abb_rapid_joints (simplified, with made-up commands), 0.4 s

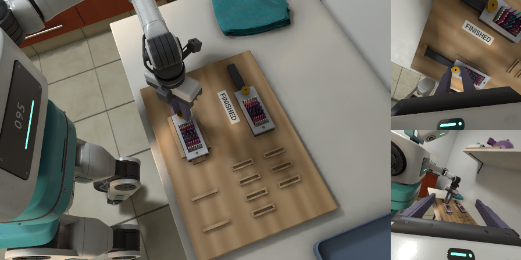R joints -12 45 55 117 -38 94 -60, 290 -302 332, 26 96 -7, 93 -24 27, 128. L joints 82 38 -85 113 -95 93 127, 404 133 73, 0 0 -100, 80 -60 0, 27. Torso joints 326. Camera 486 -292 849, -6 43 -90, 99 -7 -10
T_ROB_R: MoveAbsJ [-12.0,44.8,55.5,116.9,-38.2,93.9,-60.0], v10, fine, tool0;
T_ROB_R: g_MoveTo 128.0;
T_ROB_L: MoveAbsJ [82.3,37.9,-84.6,112.8,-95.3,93.0,127.3], v10, fine, tool0;
T_ROB_L: g_MoveTo 27.2;
Set_torso [325.9];

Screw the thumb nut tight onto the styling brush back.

T_ROB_L: MoveAbsJ [80.5,37.9,-84.2,112.7,-96.8,92.9,151.1], v30, fine, tool0;
